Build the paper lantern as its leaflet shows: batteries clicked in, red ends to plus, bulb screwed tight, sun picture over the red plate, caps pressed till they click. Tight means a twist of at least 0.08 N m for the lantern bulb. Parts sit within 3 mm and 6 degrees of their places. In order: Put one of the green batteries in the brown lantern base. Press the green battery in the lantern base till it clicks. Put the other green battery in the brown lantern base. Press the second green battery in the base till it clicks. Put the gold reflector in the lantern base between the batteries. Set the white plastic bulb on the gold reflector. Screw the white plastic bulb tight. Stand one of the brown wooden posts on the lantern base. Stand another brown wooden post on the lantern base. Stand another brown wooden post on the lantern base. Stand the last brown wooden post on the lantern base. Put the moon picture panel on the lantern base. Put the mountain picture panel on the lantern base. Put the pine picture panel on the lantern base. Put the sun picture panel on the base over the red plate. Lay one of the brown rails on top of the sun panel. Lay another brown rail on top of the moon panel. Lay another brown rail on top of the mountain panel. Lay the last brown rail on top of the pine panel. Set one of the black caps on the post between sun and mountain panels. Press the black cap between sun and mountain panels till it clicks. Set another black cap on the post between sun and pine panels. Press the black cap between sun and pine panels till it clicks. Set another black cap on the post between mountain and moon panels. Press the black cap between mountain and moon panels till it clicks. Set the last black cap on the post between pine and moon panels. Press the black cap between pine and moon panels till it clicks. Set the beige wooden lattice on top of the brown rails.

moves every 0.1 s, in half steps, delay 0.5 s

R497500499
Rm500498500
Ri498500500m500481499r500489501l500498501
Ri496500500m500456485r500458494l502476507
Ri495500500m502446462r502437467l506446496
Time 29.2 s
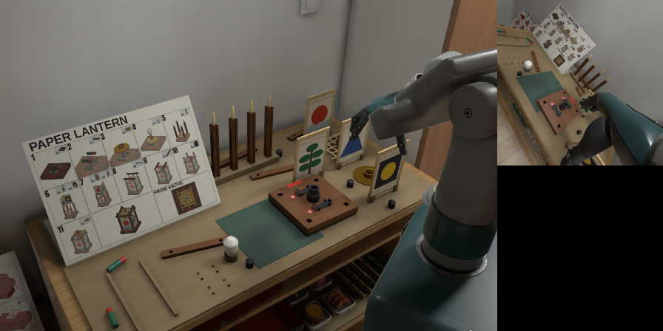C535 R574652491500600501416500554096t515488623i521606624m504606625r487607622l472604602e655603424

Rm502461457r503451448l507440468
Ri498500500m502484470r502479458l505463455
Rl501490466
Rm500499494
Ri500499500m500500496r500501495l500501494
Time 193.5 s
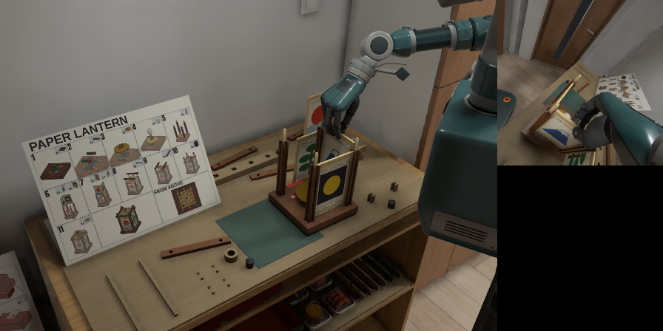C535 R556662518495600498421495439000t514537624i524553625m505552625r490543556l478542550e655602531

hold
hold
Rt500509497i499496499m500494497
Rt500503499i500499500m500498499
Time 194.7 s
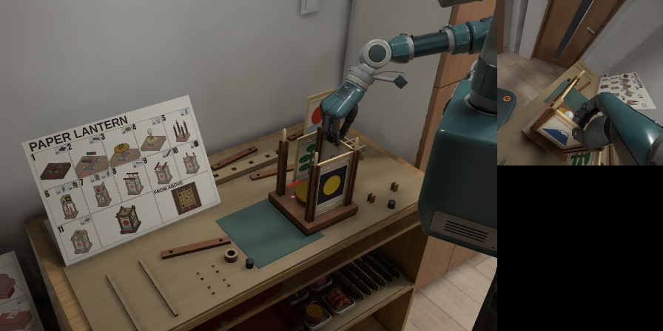C535 R555666518495600498421495439004t514535624i524554625m505553625r490543556l478542550e654603532

R501494497r500499507l501499505
R501472497r500499505l501499504
R505448496r500499503l501500504
R519422494r500500501
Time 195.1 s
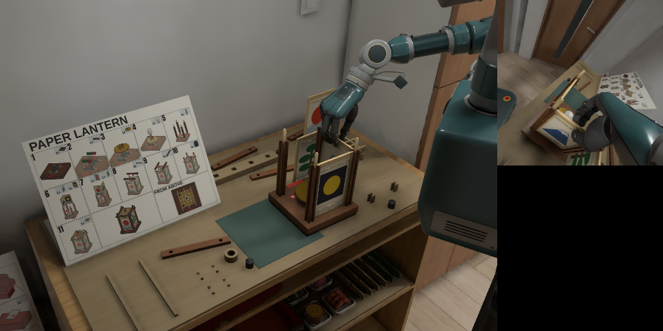C535 R555666518495600498421495439015t514531624i524561625m505560625r490542557l478540552e654603532

R535404490l500500501e538472470
R545394489e545472464
R546390491500504500500i500501500e542476463
R533392497500518500500e539482466
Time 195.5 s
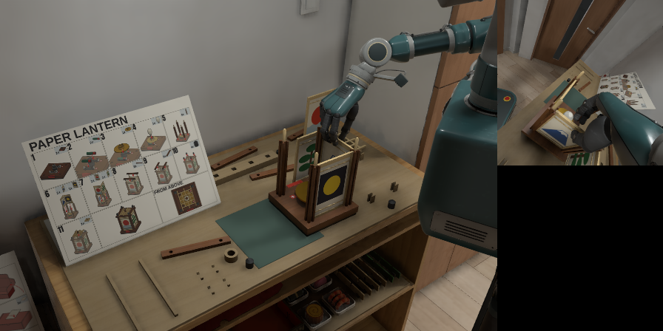C535 R556662518495600498421495439017t515531624i524563625m506563625r490540565l479539558e655601531

R516404503502536499500e530484471
R487438513504552499500e513478483
R464472518504562499500e499476496
R452490520504566499500e483486512
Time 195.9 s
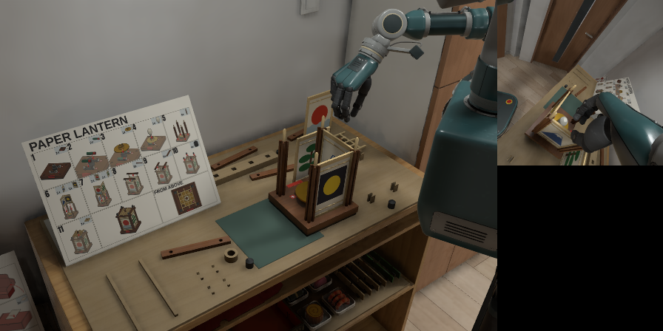C535 R562645517495600499420495440017t515531624i524563625m506563625r490540566l479539559e662597526

R450498521506564498500e467494526
R452500520508560497500e454508539
R453502518506554498500e438538553
R460506513506546498500e417596566
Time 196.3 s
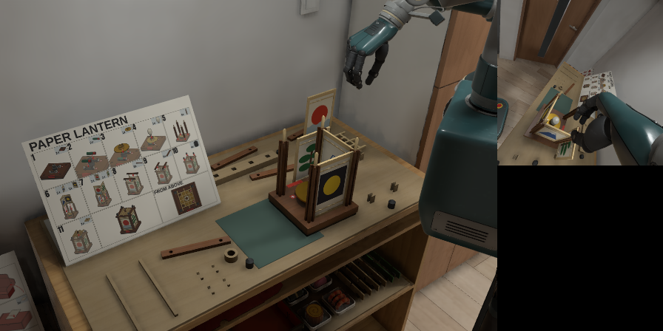C535 R565625518494600502408495461018t515531624i524564625m506563625r490540566l479539559e668592520

R470512512504538501500e403634558
R476516510504532501500e406624540
R477518506503530497500e418580526
R475518502503528497500e434550516
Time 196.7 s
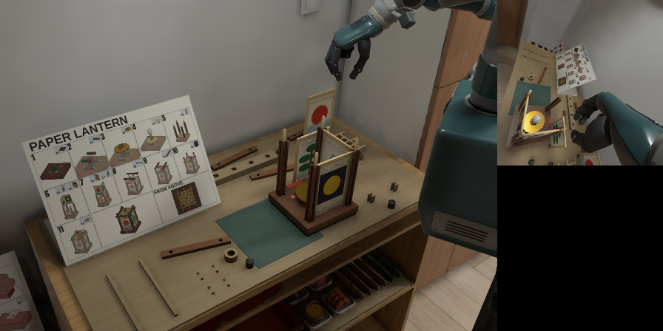C535 R556624523498600507400498507018t515531624i524564625m506563625r490540566l479539559e661592526

R470546506503534497500
R463584510503546497500
R460608512503550497500
R463614508503546495500
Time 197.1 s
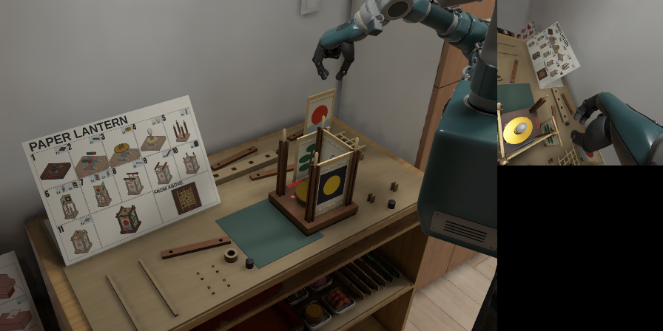C535 R549626527500600509407497536018t515531624i524564625m506563625r490540566l479539559e641615538

R470606506503538495500
R478594503503530497500
R488574502502520499500
R498552501
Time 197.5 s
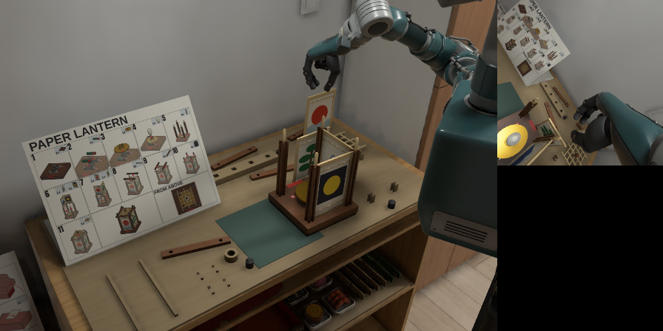C535 R543637529505599510420498560018t515531624i524564625m506563625r490540566l479539559e627627540

R502528499502502499500
R502510499
hold
hold
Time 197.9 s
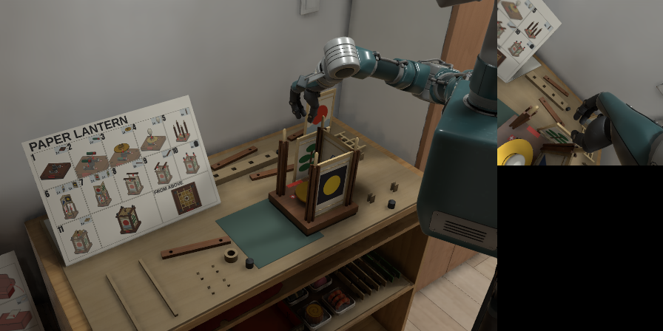C535 R536660531511599509441499581018t515531624i524564625m506563625r490540566l479539559e617639538

R504514499501500502500
R508528499503502503500
R508530499
R506522500503500501500
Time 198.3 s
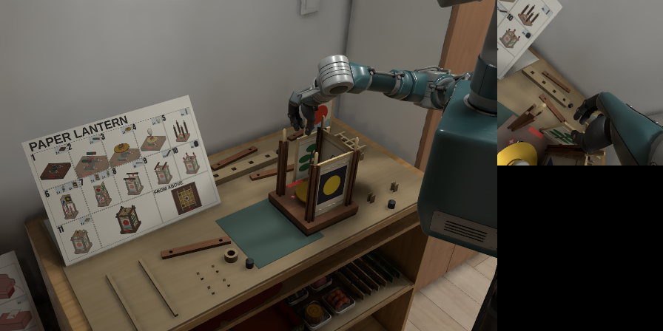C535 R536667532511599509444499583018t515531624i524564625m506563625r490540566l479539559e618642536

R504512499
hold
R501500497
hold
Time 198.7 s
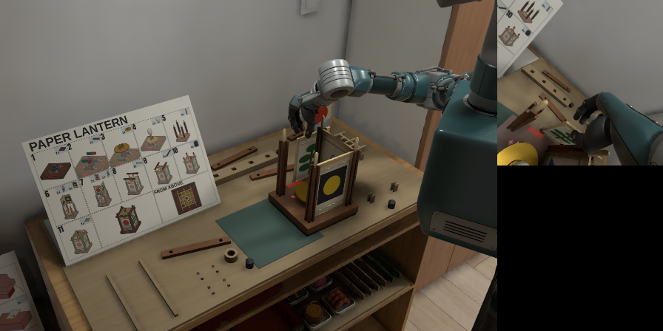C535 R536670532510599510445498583018t515531624i524564625m506563625r490540566l479539559e620643536

Rt500502500i500498500m500498500
Rt500504500i500496500m500496500
Ri500496500m500496500
Rt500504500i500496500m500496500
Rt500503500i500496500m500496500
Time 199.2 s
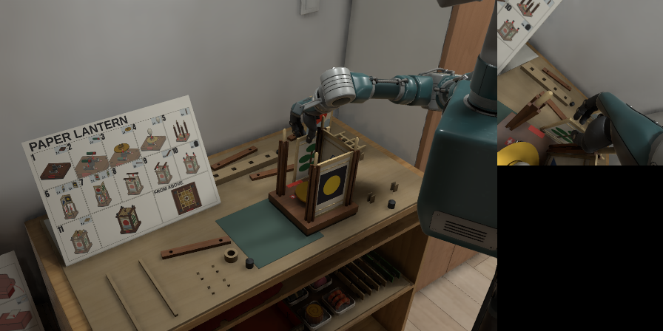C535 R537674533510599511445496583018t515531624i524564625m506563625r490540566l479539559e623643536

Rt500503500i500495500m500496500
Rt500503500i500495500m500495500
Rt500504500i499495500m500495500
Rt500501500i499499500m499500500
Rt500507498i499498499m499499499r500500499l500500499
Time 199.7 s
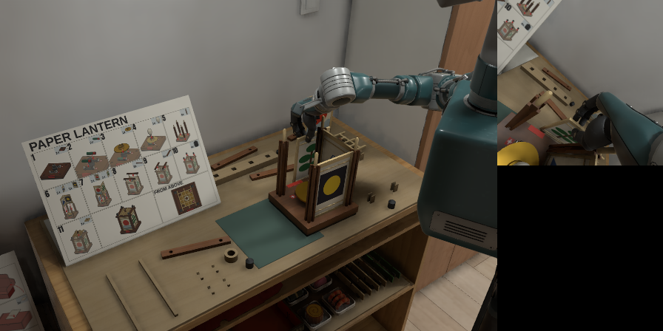C535 R537674533510599511445496583009t515535624i524559625m506559625r490540566l479539559e623643536

Rt501512495i499496497m500496497r500500497l501500497
Rt501514494i499494497m500494496
R501494496t501512495r500500497l501501497
R501474496t501513496i498493498m499493497r500500497
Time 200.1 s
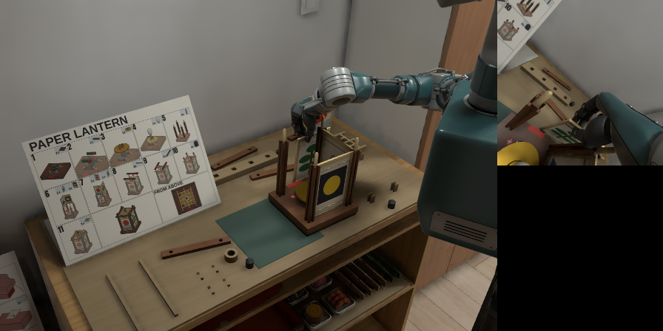C535 R537674533510599511445496583003t515537625i524554626m507554626r490540566l479539559e623643536

R498448501l500500498
R493424511r500500497l500500498
R490408520
R485396530r500501497l500501498e468456519
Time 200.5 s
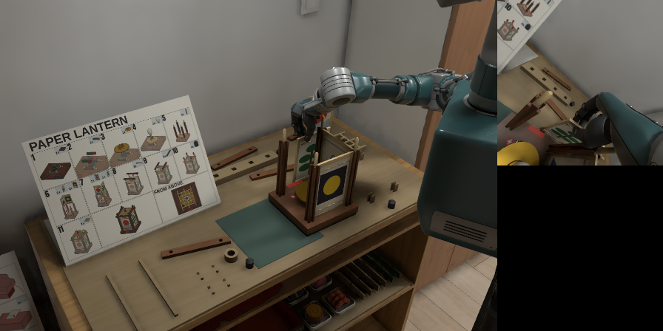C535 R537674533510599511445496583001t515539624i524554625m506554625r490540563l479539557e623643536

R482388535e473428526
R483386537e477410525
R484386535r499501499l500501499e484408520
R484386533500504500500e477410514
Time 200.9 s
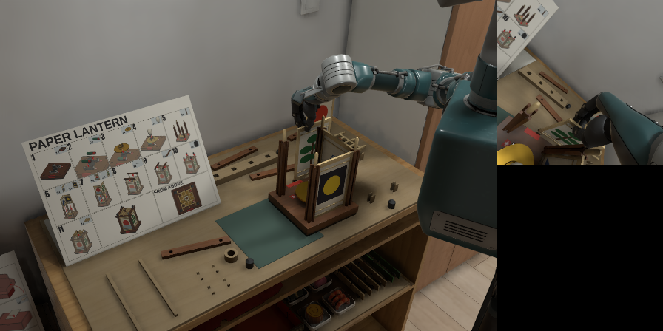C535 R537664534510599511445496583000t515539624i523554625m506554625r490540560l479540554e620641537

R482388529500508500500e473416509
R485412511501516502500r500501499e470426504
R490438491501526502500
R492452482503532501500e483408493
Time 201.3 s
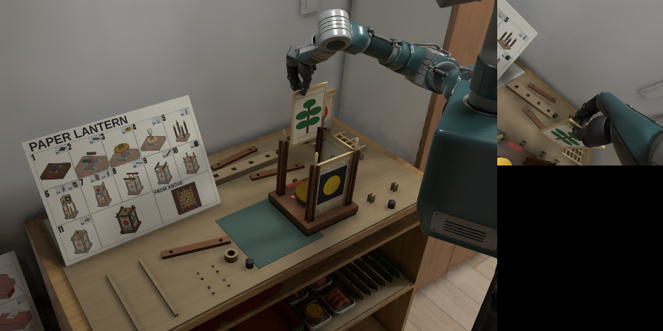C535 R533641542510599510445497584000t515539624i523554625m506554625r490541557l479541552e613627542

R494464475502536499500e496384487
R499476466500542500500e495384479
R501488460500546500500e488392470
R499492454500552500500e476392460
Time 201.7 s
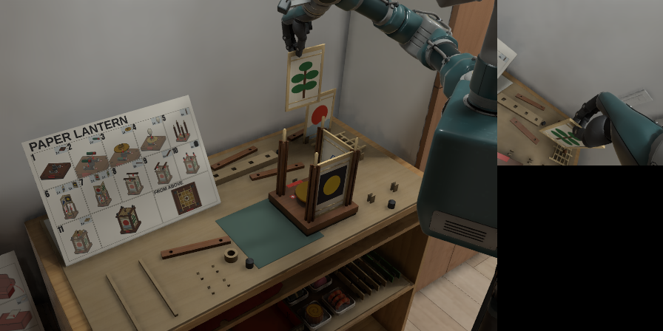C535 R529619548511599509451497587000t515539624i523554625m506554625r490542557l478541552e607609544

R500494445500560500500e463390447
R502492442502564499500e456398437
R502492442502566499500e452412434
R501492441500566500500e452426434
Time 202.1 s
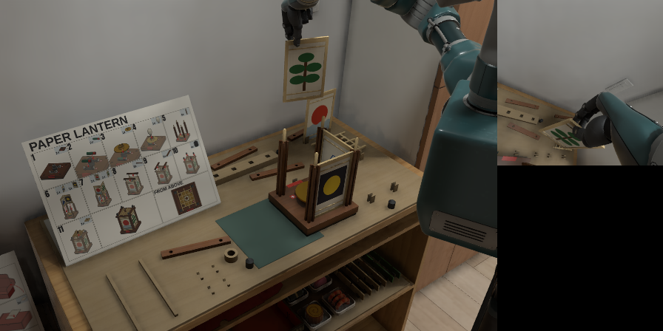C535 R528611543512599506476497597000t515539624i523554625m506554625r490542556l478541551e603587541

R501494441500566500500e452438434
R501494441500564500500e456452437
R499494439498562501500e459462440
R495496436498554501500e463474451
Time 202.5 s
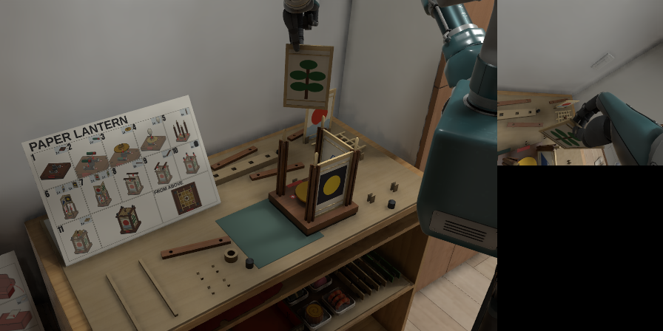C535 R528610532514599501518497598000t515539624i523554625m506554625r490542556l478541551e596564530

R492500437500540500500e465486465
R493512454500524500500e473498482
R496528476
R499526492
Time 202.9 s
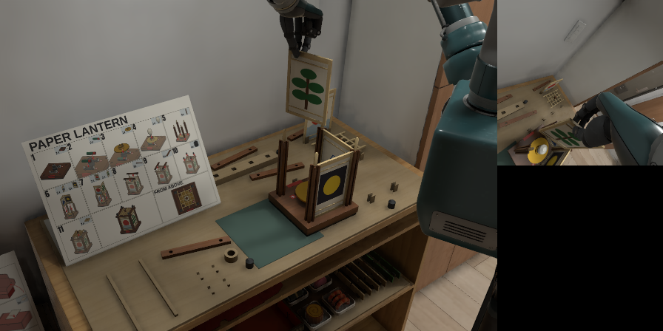C535 R527609519512599495563496578000t515539624i523554625m506554625r490542556l478541551e586550515

hold
hold
hold
R506506498499498503500
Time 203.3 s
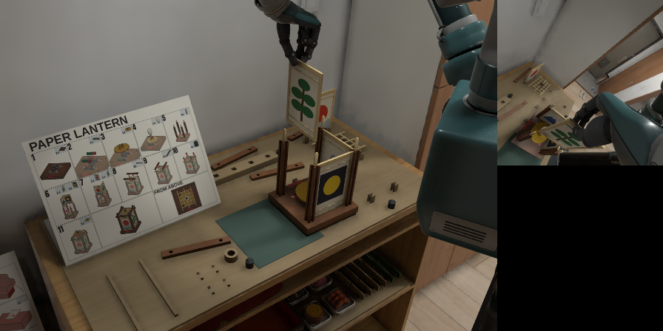C535 R525609507509599492584497555000t515539624i523554625m506554625r490542556l478541551e579546507

R509514501497496503500
R507520502t500512495r500501499l500500499
R504524499
R501524496
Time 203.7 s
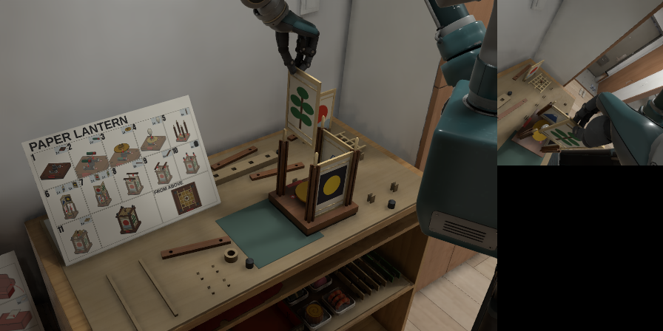C535 R525613507509599491584497554000t515539624i523554625m506554625r490542556l478541551e578547507

R501522496501500502500
R501520496
R501518497
hold
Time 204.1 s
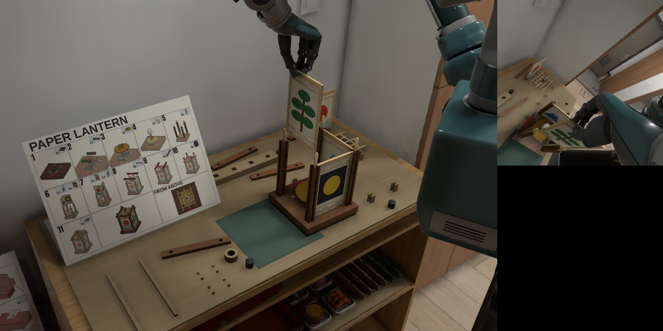C535 R526615507508599490583499556000t515539624i523554625m506554625r490543556l478542551e579548509

hold
hold
R501500497501502497500
R501502497503504495500
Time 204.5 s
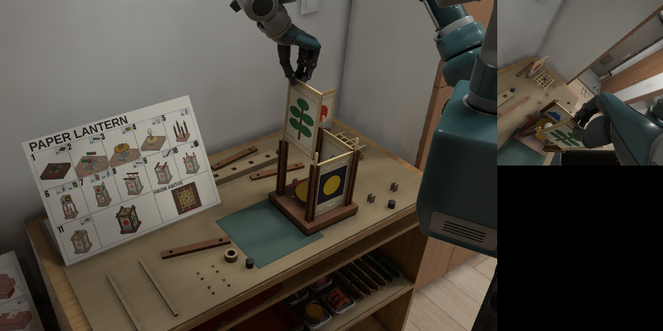C535 R526621507507599490583500556000t514539624i523554625m506554625r490543555l478541550e578549511

R501502496503504495500
hold
R501498497
hold
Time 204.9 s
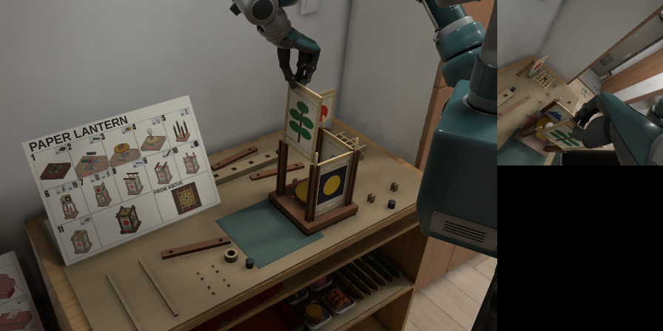C535 R526622507507599490583500556000t514539624i523554625m506554625r490543555l478541550e578549511

hold
hold
R501500496
R499504496
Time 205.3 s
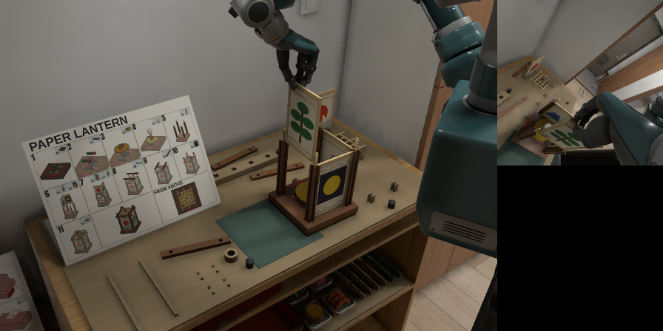C535 R526622507510599491584497554000t514539624i523554625m506554625r490543555l478541550e576550510

R499508496
R501510497
R501510497
R501508497
R501508496
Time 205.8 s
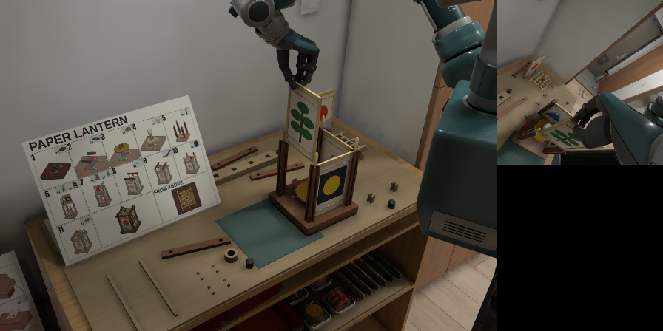C535 R526623507510599491584497554000t514539624i523554625m506554625r490543555l478541550e576550510

R501508496
R501508497
R501508497
R501506497
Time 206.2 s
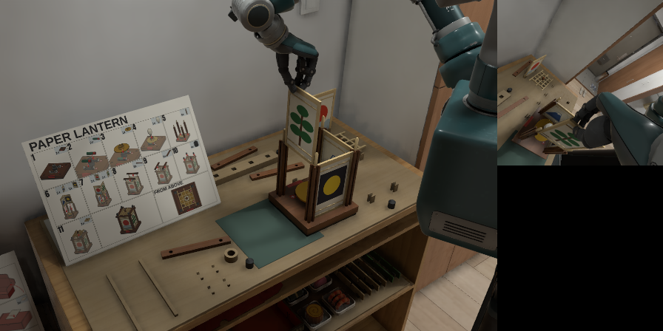C535 R526625507510599491584497554000t514539624i523554625m506554625r490543555l478541550e576551511

hold
hold
hold
R501506496
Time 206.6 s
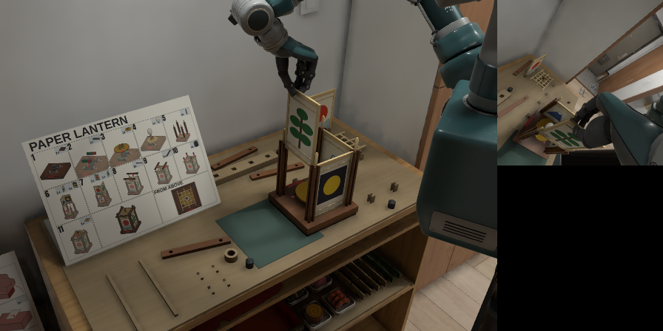C535 R526627507510599491584497554000t514539624i523554625m506554625r490543555l478541550e575551511

R501514496
R501520496
R501524497
R501526497
R501526497e489508499
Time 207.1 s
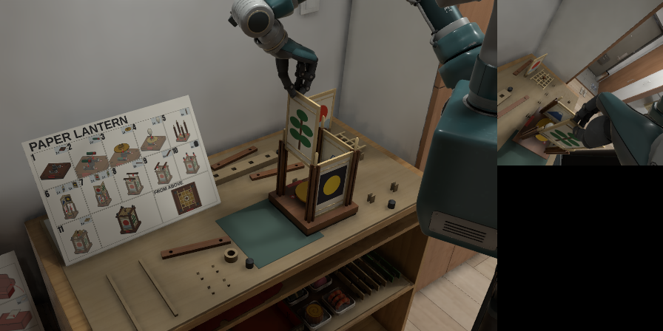C535 R526628507510599491584497554000t514539624i523554625m506554625r490543555l478541550e575552511

R501526496
R501526496
R501526497
R501526497
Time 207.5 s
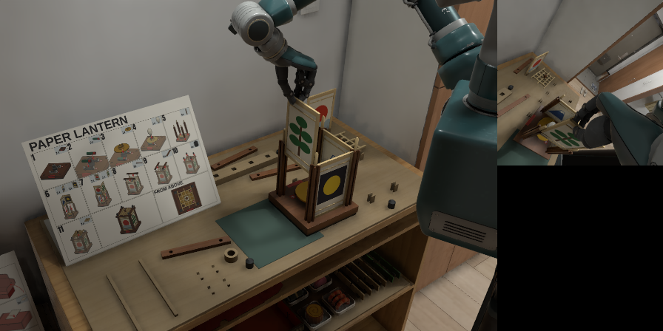C535 R526633507510599491584496554000t514539624i523554625m506554625r490543555l478541550e573553512

R501526496
R501526496
R501526497
R501526497
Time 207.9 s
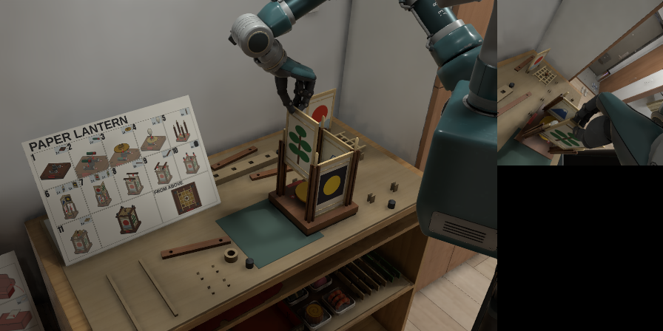C535 R526639507510599491584496554000t514539624i523554625m506554625r490543555l478541550e571555512

R501526497
R501526496
R501526496
R499526498
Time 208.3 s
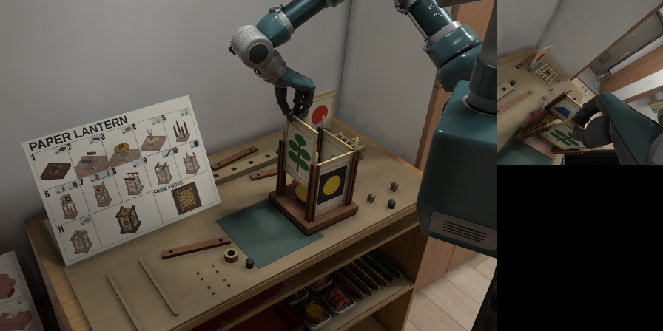C535 R526645507510599491584496554000t514539624i523554625m506554625r490543555l478541550e569558513

R501526497
R501524497
R501520497
R501518496
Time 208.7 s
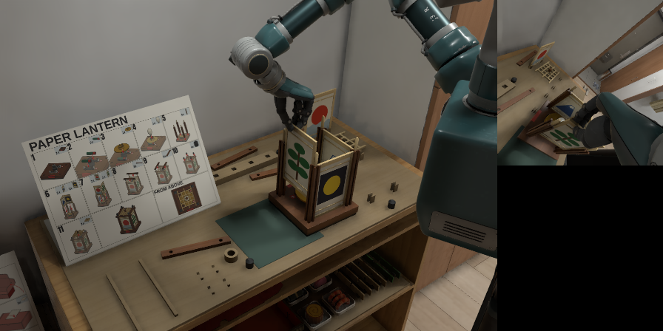C535 R526651507510599491584497554000t514539624i523554625m506554625r490543555l478541550e567561514

hold
hold
R501498497
hold
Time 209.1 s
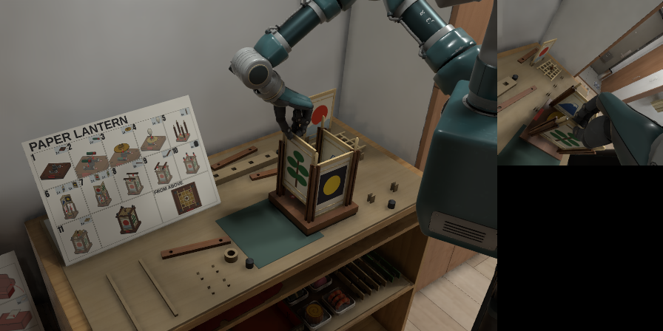C535 R526656507510599491584496554000t514539624i523554625m506554625r490543555l478541550e565564515

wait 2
R499506498
R499514498
R501518497
R501518497
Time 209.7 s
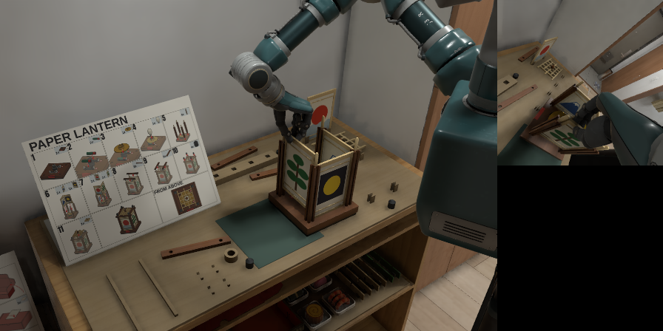C535 R526658507510599491584497554000t514539624i523554625m506554625r490543555l478541550e564565515

R501516496e496522512
R499516496e497526516
R499516498
R500514500
R501508497
